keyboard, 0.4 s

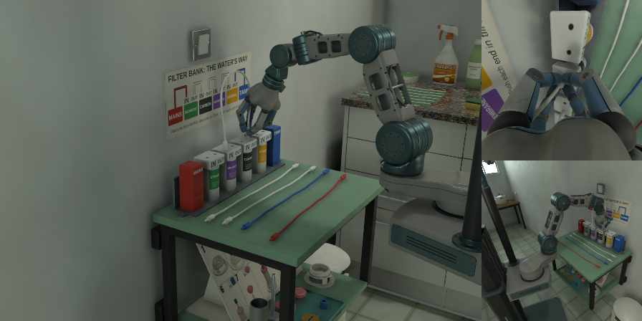R 31 546 1799, -39 91 17, 20 26 -95, 8, tips 0 -13 157, 12 0 157, 0 14 157, -15 0 157. Camera 719, 0 34 94, 100 -1 0

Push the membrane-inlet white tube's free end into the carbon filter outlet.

> f5 x8
